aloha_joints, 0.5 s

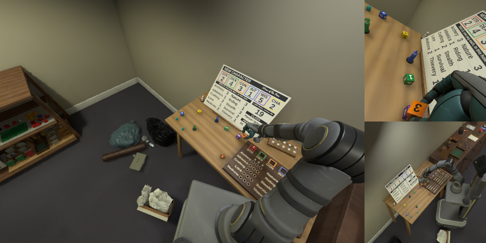R joints 24 29 8 114 -117 -30 82, 492 -23 842, -6 11 -99, 88 48 0, 9, tips 13 24 104, 13 54 105, 6 37 53. Torso joints 518. Base. Camera 11 182 1483, 58 19 -80, 31 -95 0
[0.422, 0.506, 0.147, 1.985, -2.036, -0.522, 1.424, 0.11, 0.013, 0.024, 0.104, 0.013, 0.054, 0.105, 0.006, 0.037, 0.053, 0.518, 0.000, 0.000, 0.000]

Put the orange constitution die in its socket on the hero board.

[0.711, 0.510, 0.085, 2.082, -1.806, -0.674, 1.538, 0.00, 0.014, 0.033, 0.101, 0.014, 0.044, 0.102, 0.006, 0.037, 0.053, 0.518, 0.000, 0.000, 0.000]
